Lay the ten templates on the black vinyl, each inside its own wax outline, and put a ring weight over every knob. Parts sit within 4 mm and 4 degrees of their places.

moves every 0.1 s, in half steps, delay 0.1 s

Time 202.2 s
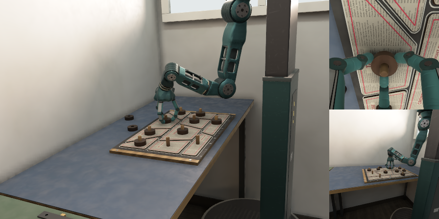C516 R495608596500600500557500418044t500470652i526515652m474515652e564575597

R500486500t500490500i509505500m492505500
R498468501t500493500m493504500
R485444507498504501500i504503500
R470430516498508501500
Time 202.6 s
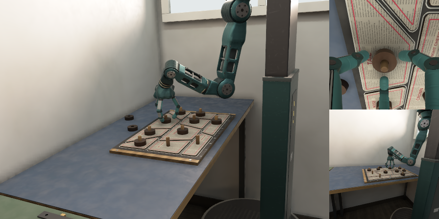C516 R495604596500600500557500418062t500461652i534520652m466519652e563575597

R446440531500512500500
R427460546502514499500
R413484557502516499500
R404496565500518500500
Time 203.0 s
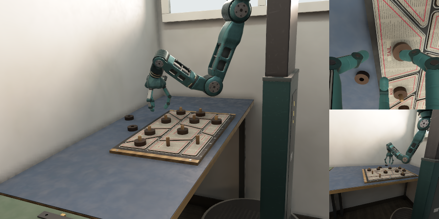C516 R483594603500600500549500413063t500461652i534520652m466520652e550571596

R401506569500520500500
R403510570501520502500
R405516571501518502500
R411520570499518503500
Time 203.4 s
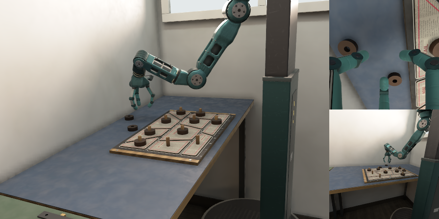C516 R463595618501600500537500407063t500461652i534520652m466520652e533563601

R424536559499516503500
R441550549501514502500
R462552531501510502500
R478540518501508502500
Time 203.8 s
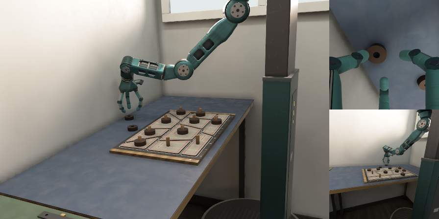C516 R449603629501600500527499404063t500461652i534520652m466520652e520552606

R493524507
R497508502
hold
hold
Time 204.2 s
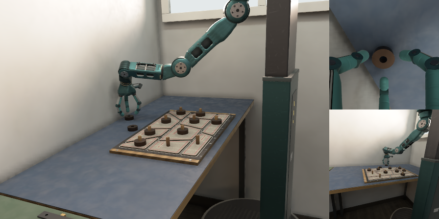C516 R447607631500600500524500403063t500461652i534520652m466520652e517549607

R500512500t500502500i498499500m502499500
R501524502t500504500i496498500m504498500
R501530502
R501526502t500504500i496498500m504498500
R498516501t500504500i496498500m504498500
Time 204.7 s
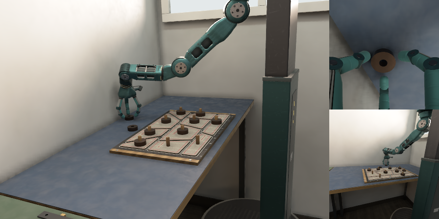C516 R447610631500600500524500403057t500463652i532519652m468519652e517549608

Rt500504500i496498500m504498500
Rt500504500i496498500m504498500
Rt500504500i496498500m504498500
Rt500504500i496498500m504498500
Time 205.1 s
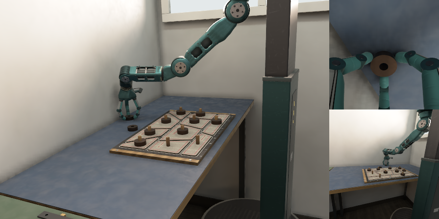C516 R447613631500600500524500403047t500468652i527516652m473516652e516549608

R502500499t500499500i496498500m499500500
Rt500504499i494497498m506497498
Rt500516494i482489491m519489491
R500498500t500526489i471483483m531482483
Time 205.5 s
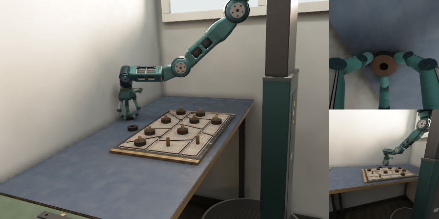C516 R447612631500600500524500403043t500469652i525514653m474515652e517549608

R500492500t500528486i468481479m533481479
R499480498t500527487m532481480
R500466493500498500500t500526487
R502444477500494500500
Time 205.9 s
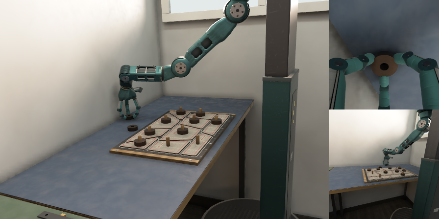C516 R447611631500600500524500403039t500472652i524514652m476514651e517549607

R506424461502490499500
R511420439502484499500
R518432423500482500500
R526456406499480498500
